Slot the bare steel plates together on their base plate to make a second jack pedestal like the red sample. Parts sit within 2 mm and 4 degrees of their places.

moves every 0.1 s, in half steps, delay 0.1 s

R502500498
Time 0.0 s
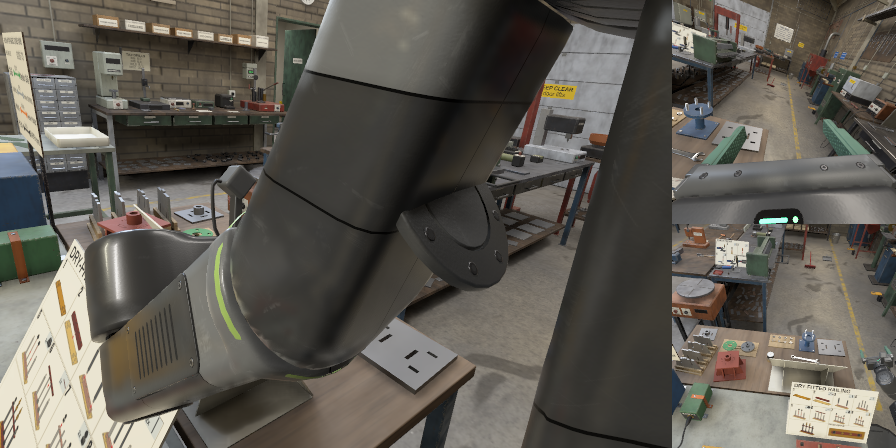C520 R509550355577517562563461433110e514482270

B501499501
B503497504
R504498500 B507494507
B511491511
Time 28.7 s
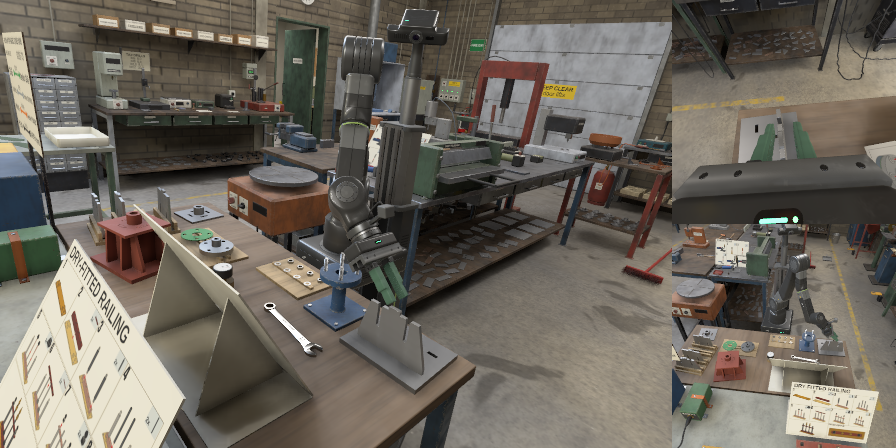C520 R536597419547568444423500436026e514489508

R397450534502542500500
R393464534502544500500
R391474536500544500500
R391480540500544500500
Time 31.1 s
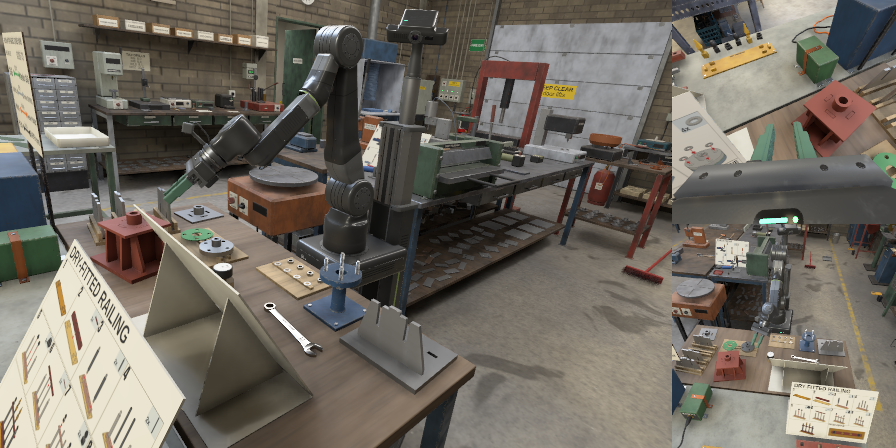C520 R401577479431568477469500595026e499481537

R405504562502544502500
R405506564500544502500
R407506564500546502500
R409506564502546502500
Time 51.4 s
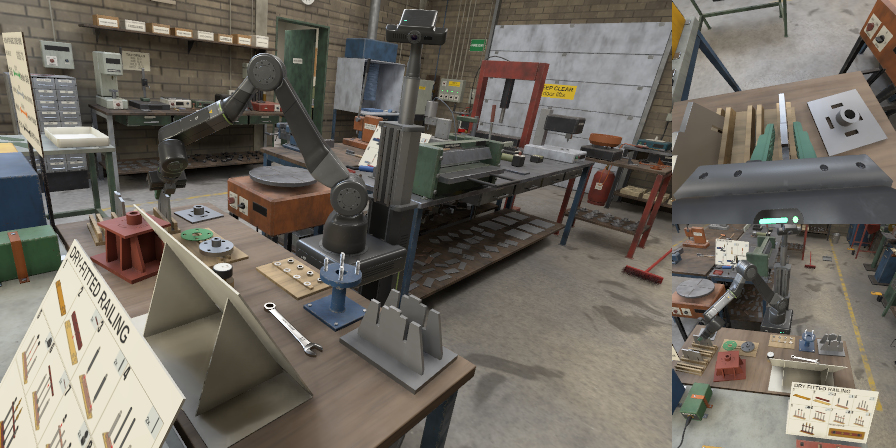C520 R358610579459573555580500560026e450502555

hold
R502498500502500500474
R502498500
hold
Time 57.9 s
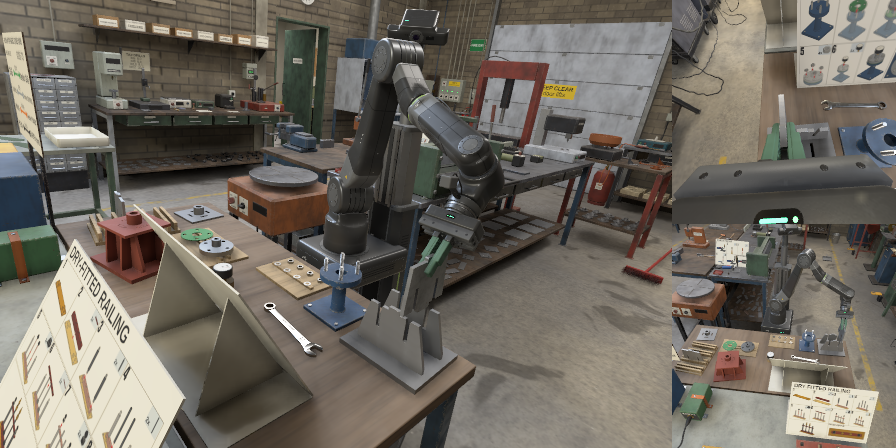C520 R548583418451573452430500571008e535488513

hold
hold
R500506502500498500500
R502516502
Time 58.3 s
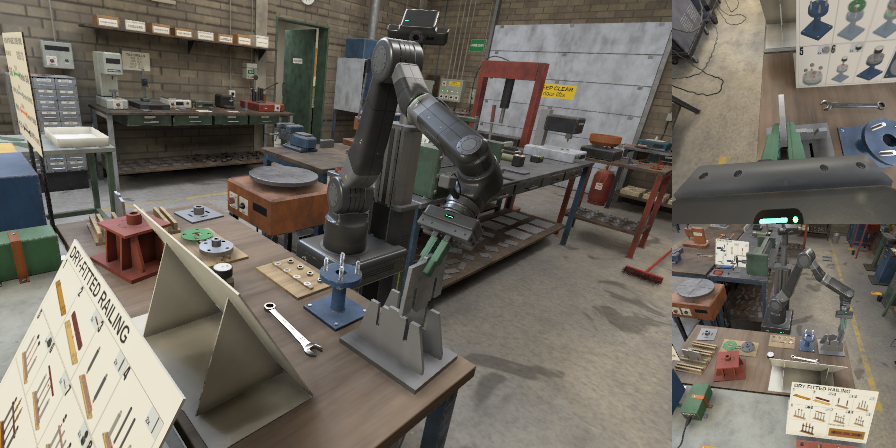C520 R547583418451573452430500571008e535488513

R502524502
R502528502498500502500
R500534504
R500538504500500500500
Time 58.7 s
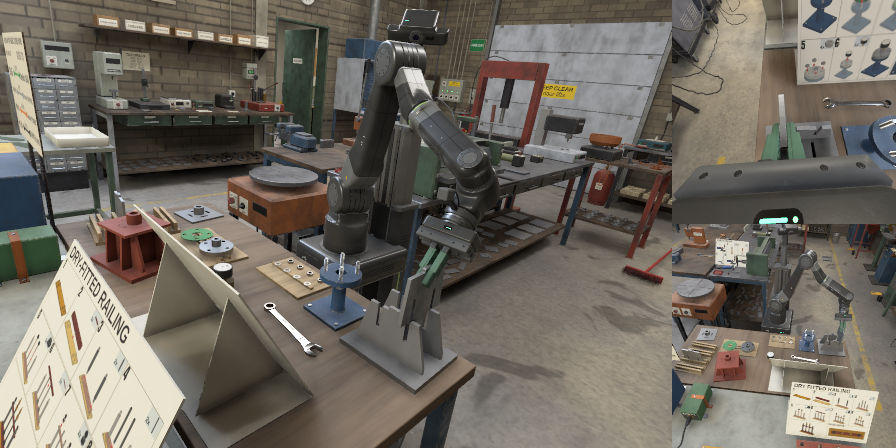C520 R548590418451572451429500571008e536489511

R500540504
R498538502
R500534502
R500528504
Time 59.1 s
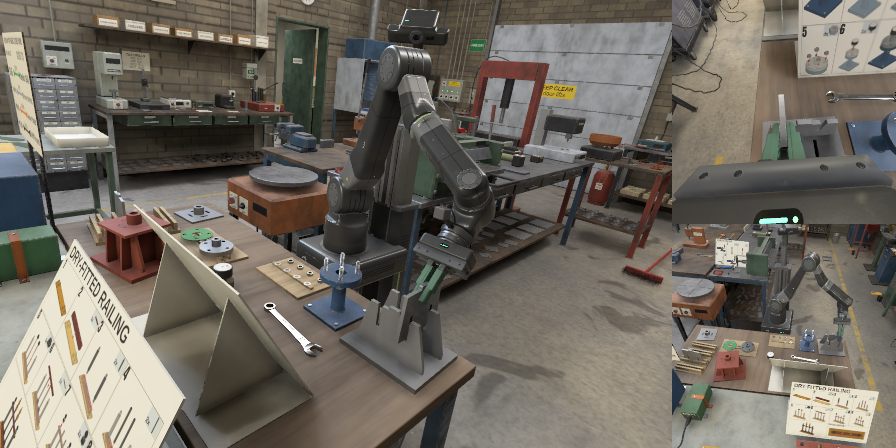C520 R548599418451573452430500571008e539492506

R500530504
R500534502
R500532502502500502500
R500526502
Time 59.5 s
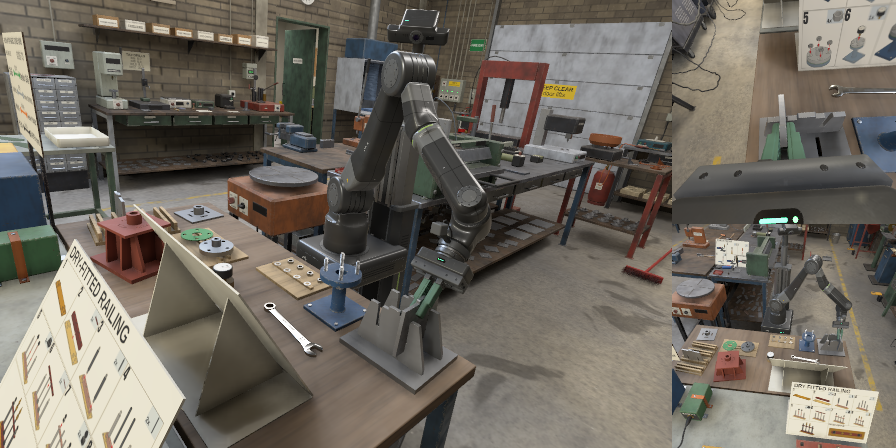C520 R548607418451573452430499571008e541495501

R500514502
R500506502
R500500502498500500500
R500498502496500498500
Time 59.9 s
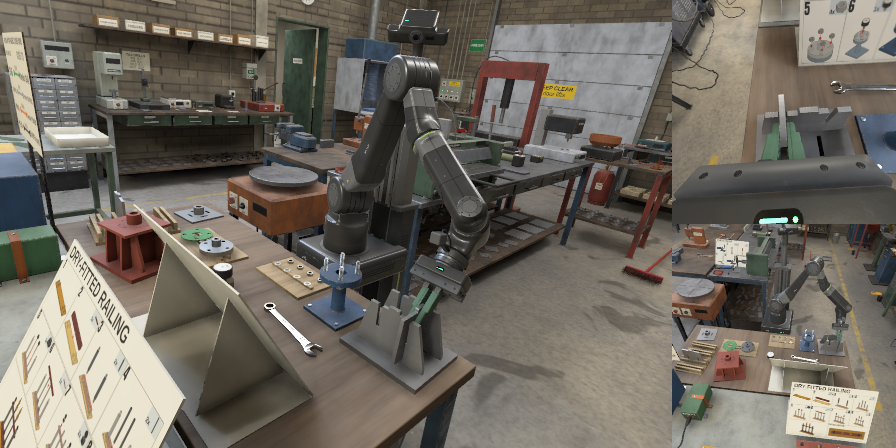C520 R548611418451573452429499571008e542497498

R500496502496500496500
R500498502496500496500
R500498502
R500502502498500500500
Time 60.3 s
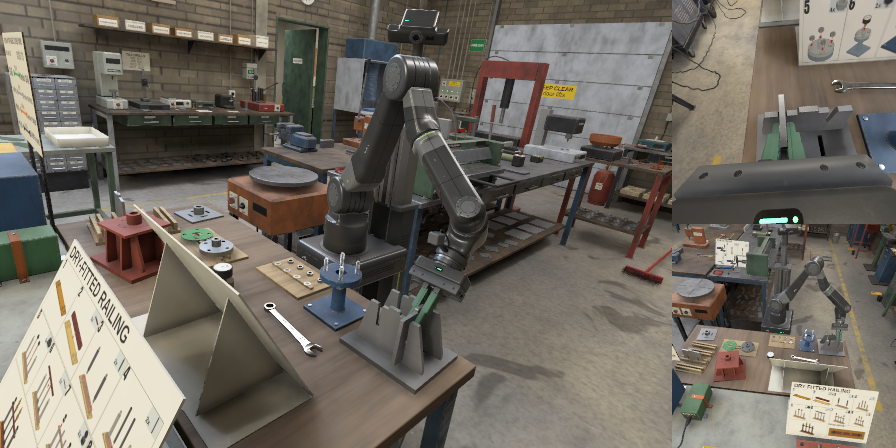C520 R547611418452572451429501571008e542497499

R500506502500500500500
R500506502
R500502502500500500500
hold
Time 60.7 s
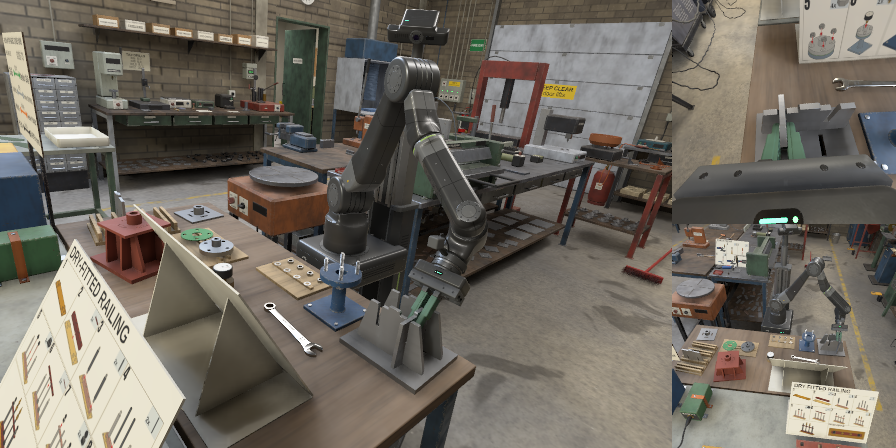C520 R548613418451573451429500571008e543498497

hold
R498498502500500500517
hold
hold
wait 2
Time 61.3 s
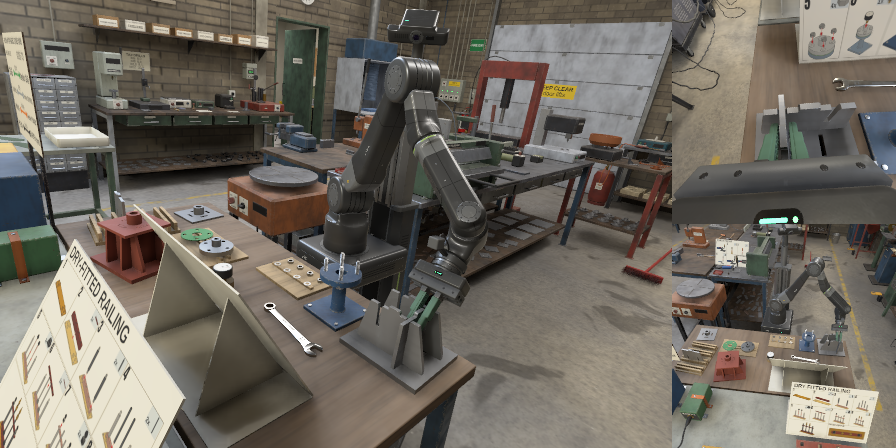C520 R548613418451573451429500571025e543498497

R500500502
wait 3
R498488502
R498470502
R498444502
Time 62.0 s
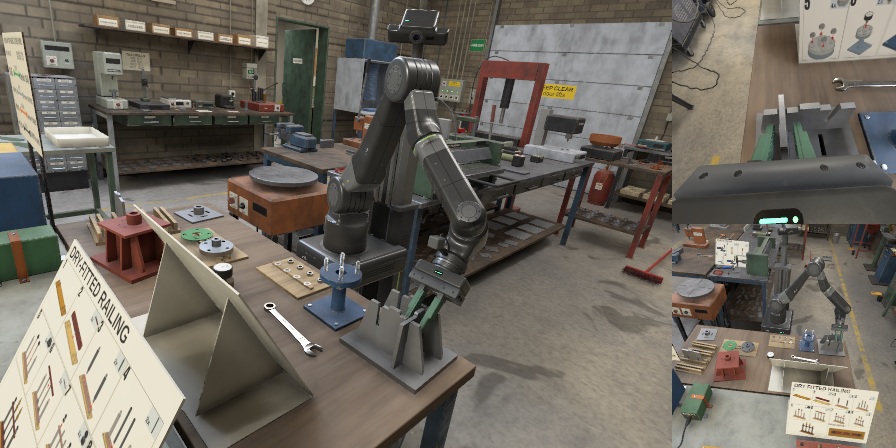C520 R548613418451573451429500571025e543498498

R492424504500502500500
R466416515500508500500
R439420529500514500500
R417436540500518500500
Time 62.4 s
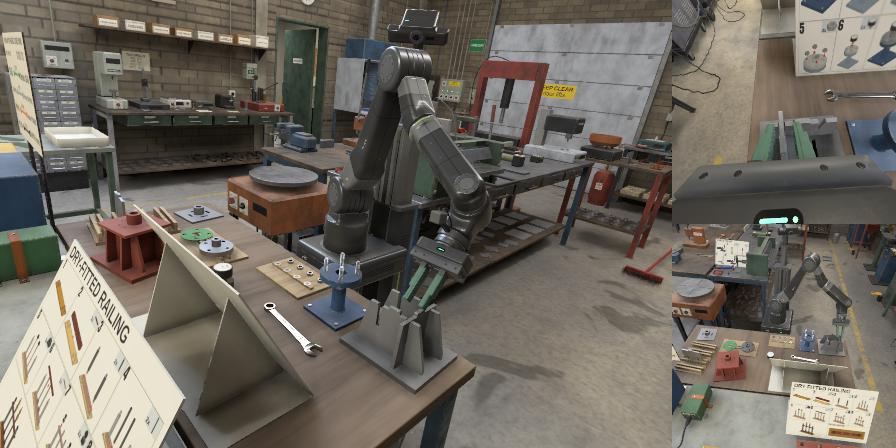C520 R545598419450573453431500572025e538492506

R405456546500522500500
R397470548500524500500
R395478550500524502500
R395484552500524502500
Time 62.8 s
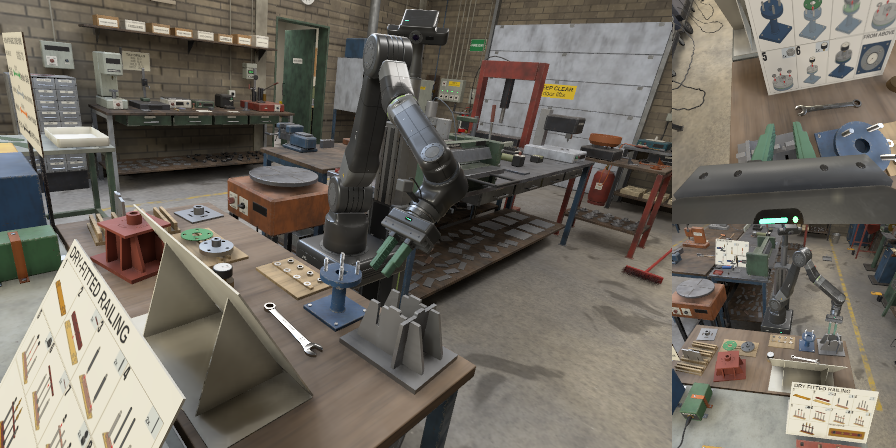C520 R525588428444573460443500582025e528485518

R397488552500524502500
R397490554500526500500
R397492554500526500500
R397492554502524502500
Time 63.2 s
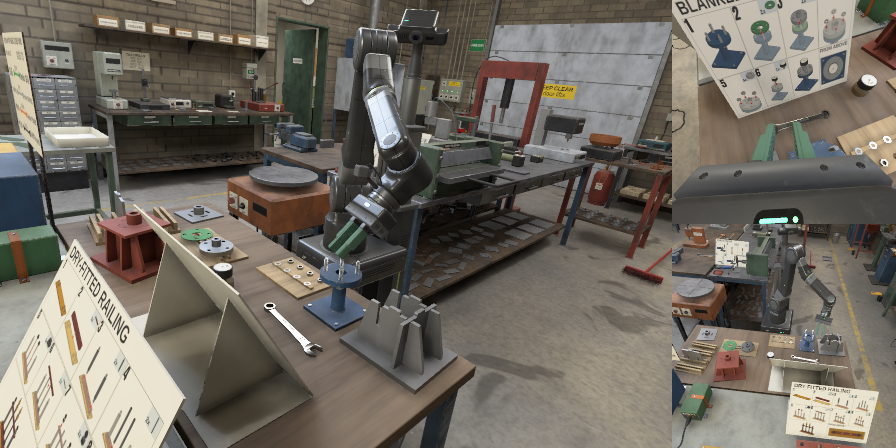C520 R503585439437572471458500591025e521482526

R397492556502524502500
R397494556500526502500
R397494558500526502500
R399496556500524502500
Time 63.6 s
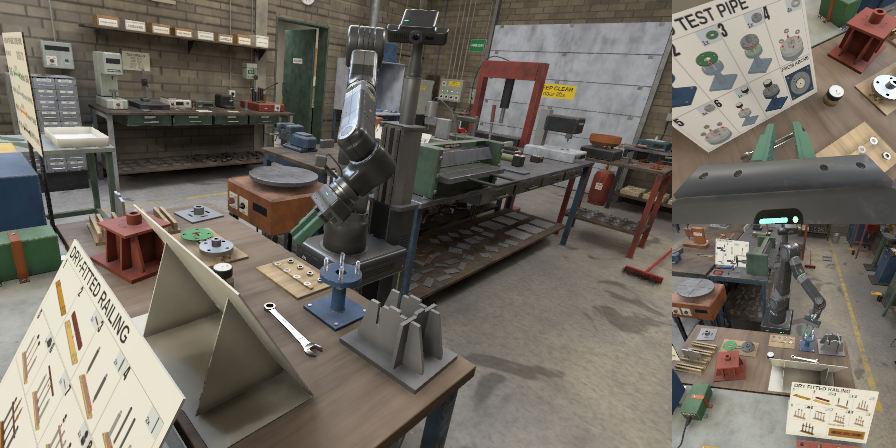C520 R481584451433572484476500597025e516481532

R399496558500524502500
R401496558500526502500
R401496558500526502500
R401496558500524502500
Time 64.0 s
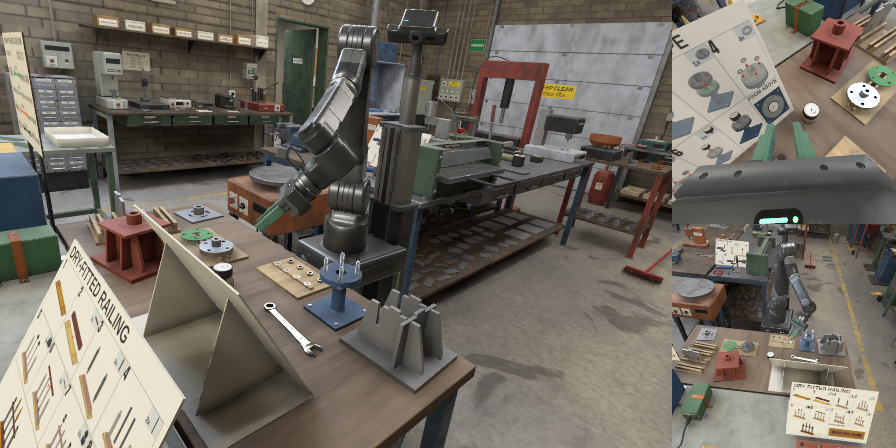C520 R459583463430572496494500600025e512480536

R401496558500524500500
R403496560500526500500
R403496560500524502500
R403496560502524502500
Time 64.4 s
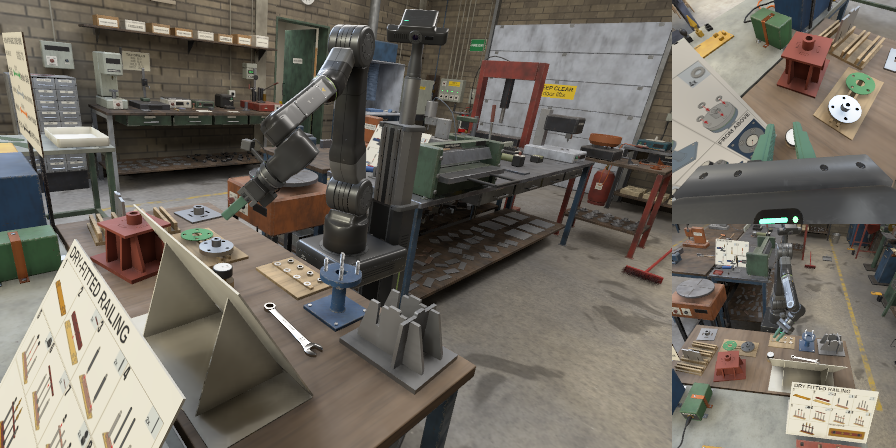C520 R438583476431572509512500599025e507480537

R403496560502524502500
R405498562500524502500
R405498562500524502500
R405498562500524502500
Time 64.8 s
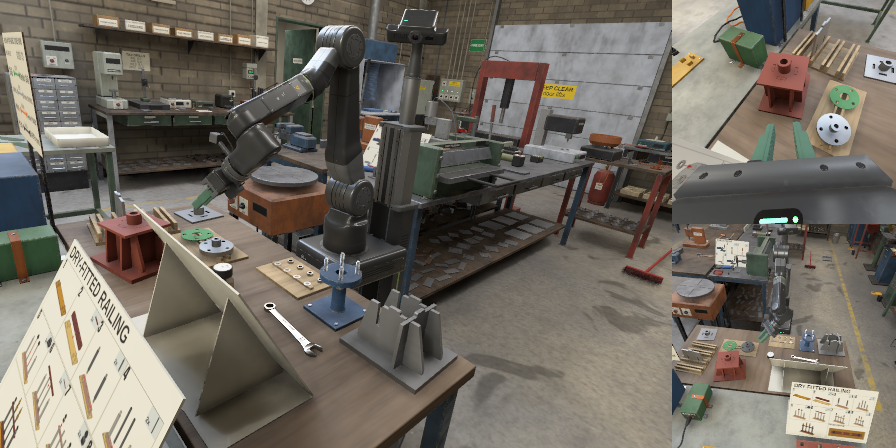C520 R418582489433571521530499595025e500481536

R405498562500522500500
R407498564500522500500
R409498564502524502500
R409500564502524502500
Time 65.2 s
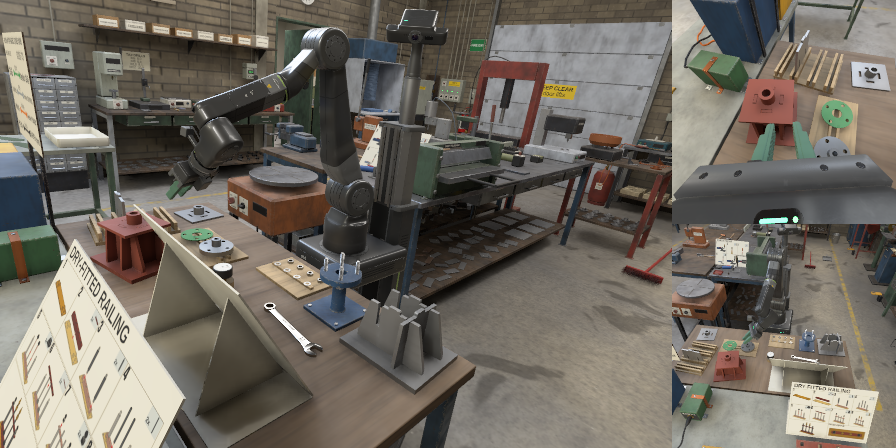C520 R397582502438572532546499589025e489484535

R409502564500522502500
R409502566500522502500
R411502566500520502500
R413504566500520502500
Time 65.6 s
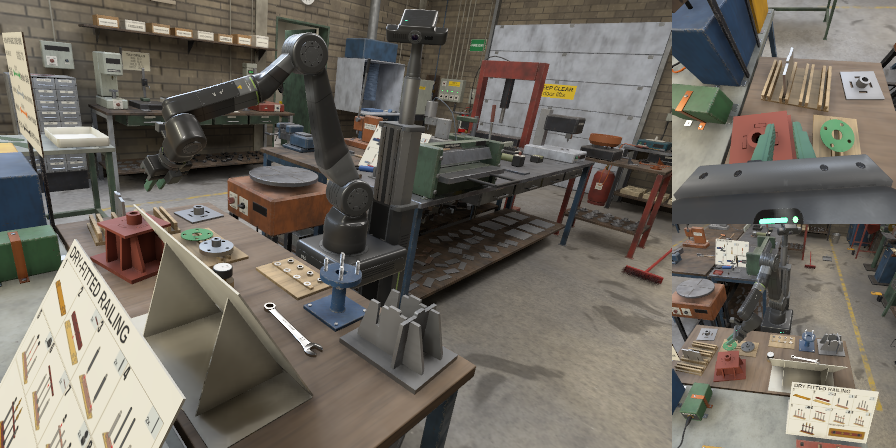C520 R377582517444571543560499580025e476489535

R415506566500520500500
R415510566500520500500
R417514568500520502500
R421520571502518502500
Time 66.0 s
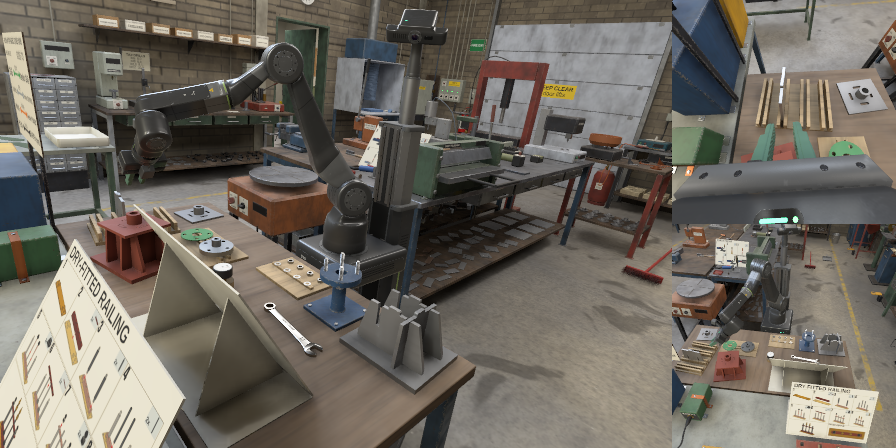C520 R358584531452571551572499570025e461496536

R427526567502514502500
R441532557500510502500
R457532543500506502500
R475526528500504502500
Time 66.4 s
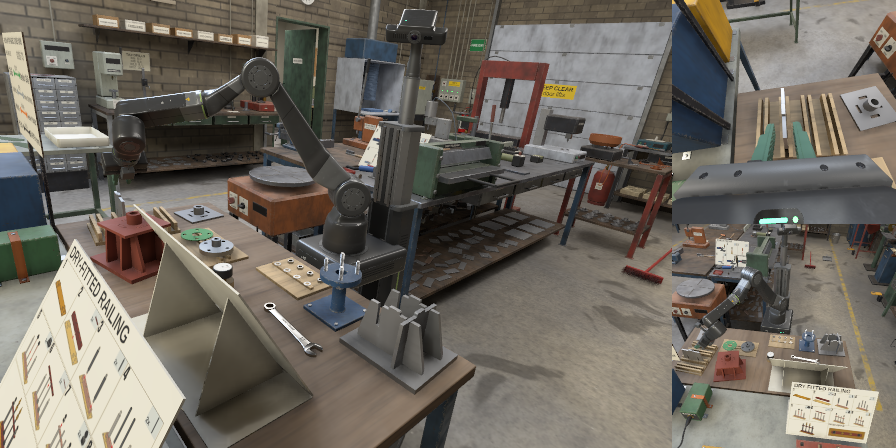C520 R342590545457571556579499561025e447506540

R490518516
R498506508
hold
hold
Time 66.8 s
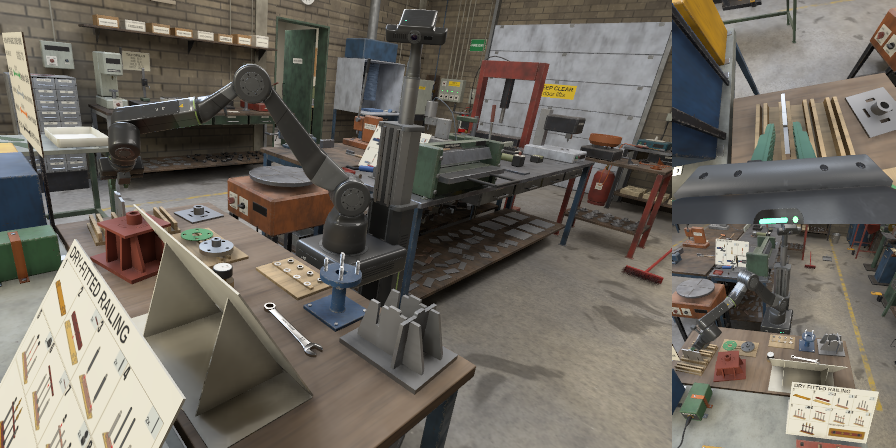C520 R338595549458571557580500559025e443509541

hold
hold
R504498498
R506496496
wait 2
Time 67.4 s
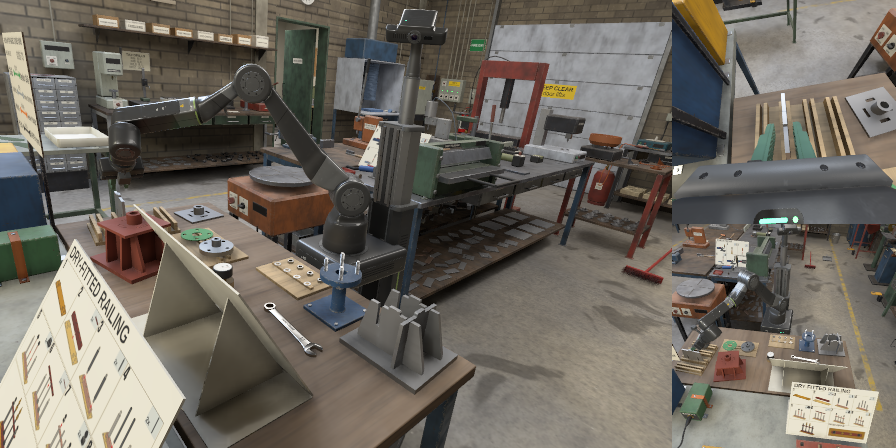C520 R338595549458571557580500560025e443509541

hold
R500508506
R494520514500498500500
R486540526
R477552534
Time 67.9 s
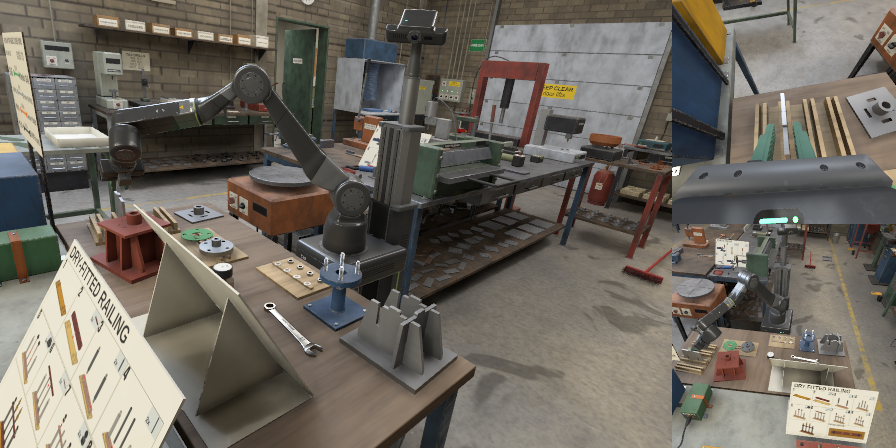C520 R338597550458571557580500560025e442510542

R477554536
R481546530
R488532520
R494520514
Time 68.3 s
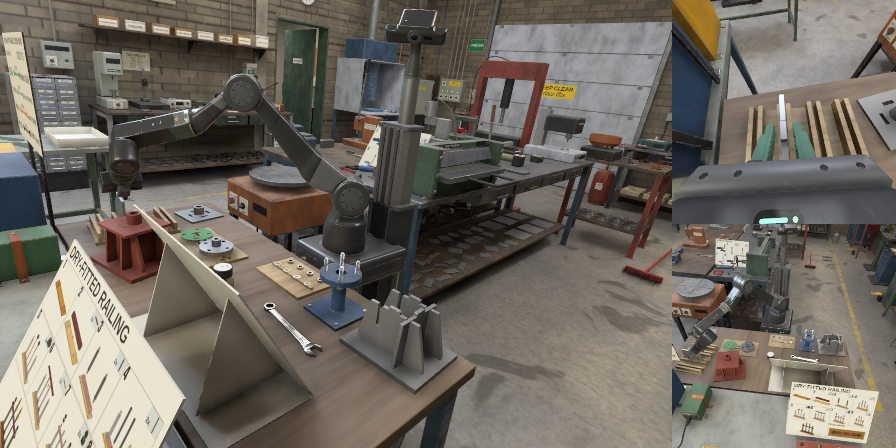C520 R332608557458571556580500560025e435517545

R498508506
hold
hold
R504498500500500500475
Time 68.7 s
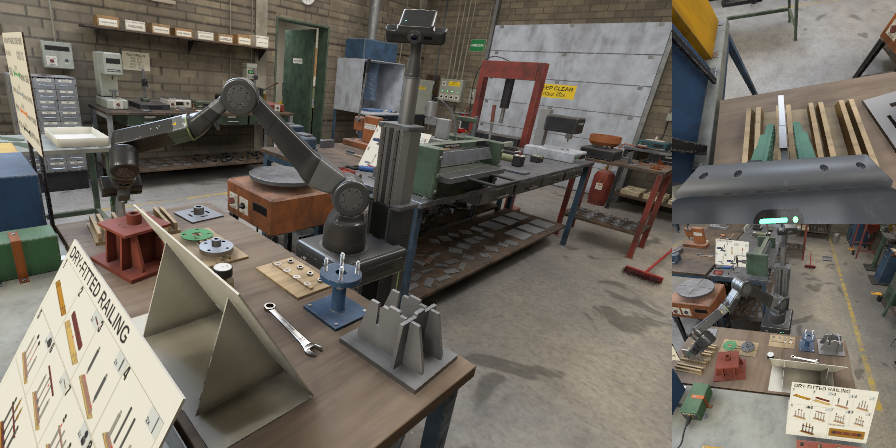C520 R331611559458571556580500560025e433519545

hold
hold
hold
hold
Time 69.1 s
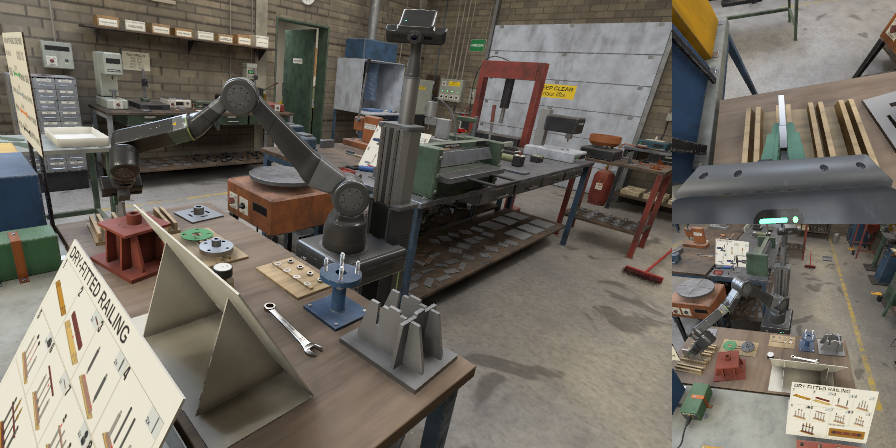C520 R331611559458571556580500560008e433519545

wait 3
R502486500
R502470500
R502440498
R506416496500498502500
R520398488500496502500
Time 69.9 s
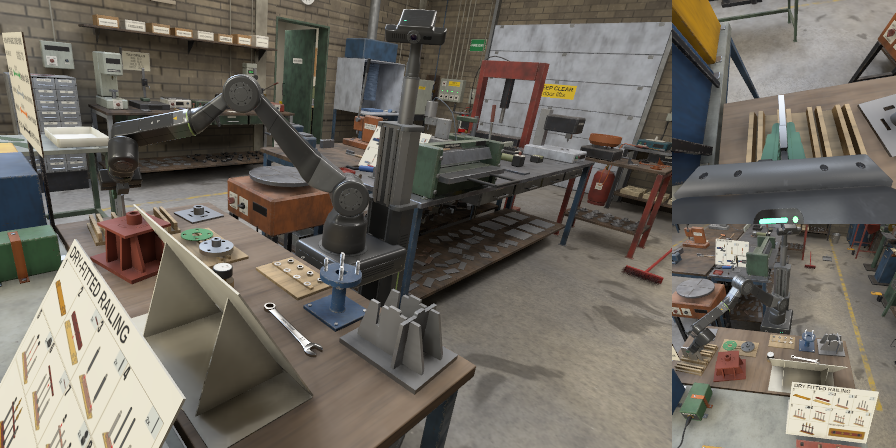C520 R331604559458571556580500560008e435517546

R536392481500492500500
R555398467502488500500
R569414457502484500500
R581432448500480500500
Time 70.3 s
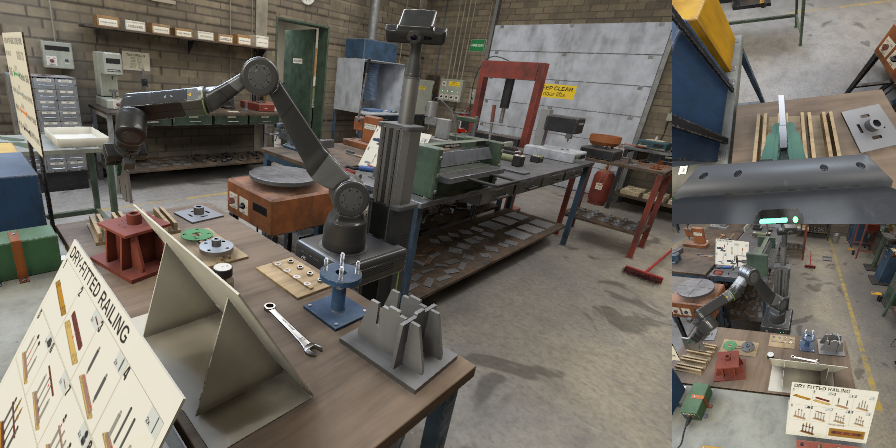C520 R339583554454571553575499566008e448504546

R587446442500480500500
R591458438500480500500
R593468434500480500500
R595476432500478500500
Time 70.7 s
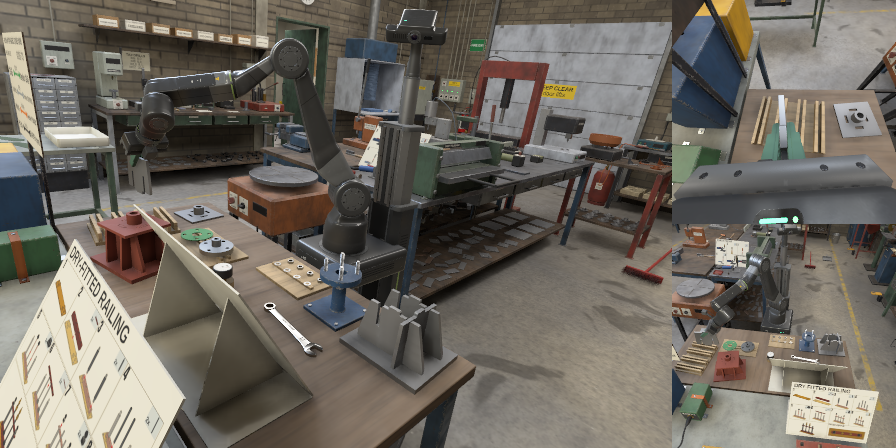C520 R358573541446571546564499577008e467492544

R595480430500478500500
R595484430500478500500
R595486430500480500500
R595488430500478500500
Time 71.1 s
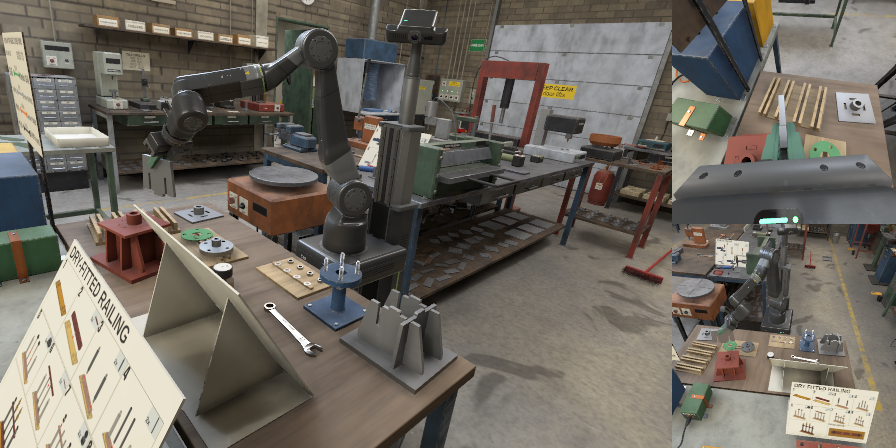C520 R378570527439571536551499586008e484484543

R595488430500478500500
R597490432500478500500
R597492432500478500500
R597492432498478500500
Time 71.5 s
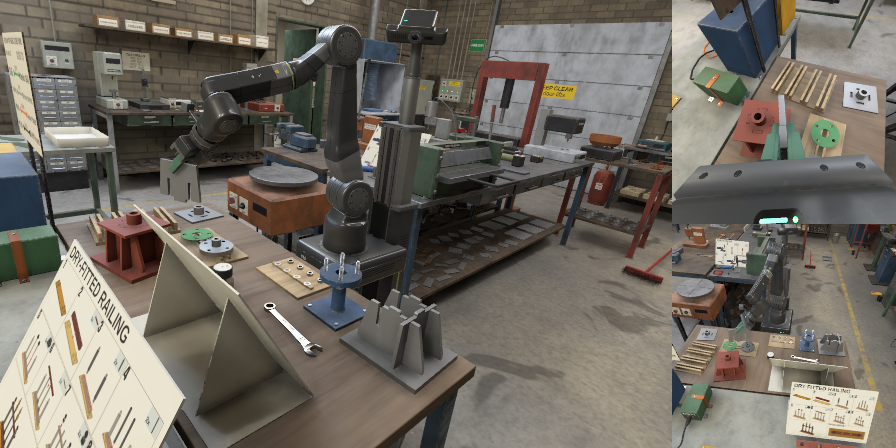C520 R398568512434570526536499593008e500480545

R597492432498476500500
R599494434500476500500
R599494434500476500500
R599494432500476498500
